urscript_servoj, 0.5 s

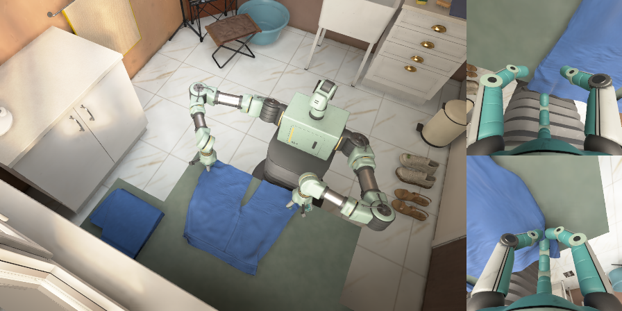R joints 117 78 -118 123 -119 104 -19, 362 -400 818, 0 0 -100, -86 -50 0, 2, tips 0 -11 146, 10 4 145, -5 3 146. L joints 103 31 -91 128 -111 105 27, 361 95 869, 0 -1 -100, 80 -60 1, 59, tips 0 38 147, 32 -19 146, -33 -19 147. Torso joints 215. Base. Camera 929 46 2183, -44 -23 -87, -47 88 0
servoj([2.0495, 1.3612, -2.0650, 2.1501, -2.0743, 1.8082, -0.3300]) # right
rq_move(251) # right
set_thumb([0.000, -0.011, 0.146]) # right
set_index([0.010, 0.004, 0.145]) # right
set_middle([-0.005, 0.003, 0.146]) # right
servoj([1.8004, 0.5332, -1.5968, 2.2337, -1.9426, 1.8326, 0.4692]) # left
rq_move(149) # left
set_thumb([0.000, 0.038, 0.147]) # left
set_index([0.032, -0.019, 0.146]) # left
set_middle([-0.033, -0.019, 0.147]) # left
set_torso([0.215])
set_base([0.000, 0.000, 0.0000])

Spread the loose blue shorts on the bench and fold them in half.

servoj([2.0464, 1.3623, -2.0674, 2.1506, -2.0758, 1.8056, -0.3291]) # right
rq_move(197) # right
set_thumb([0.000, 0.016, 0.127]) # right
set_index([-0.022, -0.012, 0.117]) # right
set_middle([0.027, -0.016, 0.115]) # right
servoj([1.7574, 0.4997, -1.6222, 2.2276, -1.9881, 1.8064, 0.4986]) # left
rq_move(131) # left
set_thumb([0.000, 0.043, 0.147]) # left
set_index([0.037, -0.021, 0.146]) # left
set_middle([-0.036, -0.021, 0.147]) # left
set_base([0.000, 0.000, -0.0001])
